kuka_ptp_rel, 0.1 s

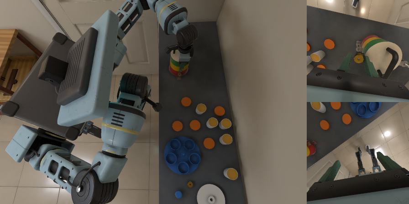R joints 141 4 -81 97 -65 97 -84, 361 57 294, 0 0 -100, 0 -100 0, 110. L joints -14 111 46 112 105 -86 -125, 438 398 182, 0 0 -100, -32 95 0, 37. Torso joints 400. Base. Camera 521 -116 943, -18 30 -94, 93 37 -6

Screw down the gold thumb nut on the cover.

R: PTP_REL {A1 0.02, A2 0.02, A3 0.02, A4 0.05, A5 0.01, A6 0.00, A7 0.04}
L: PTP_REL {A1 1.00, A2 0.25, A3 -1.18, A4 0.32, A5 -0.03, A6 0.49, A7 12.86}
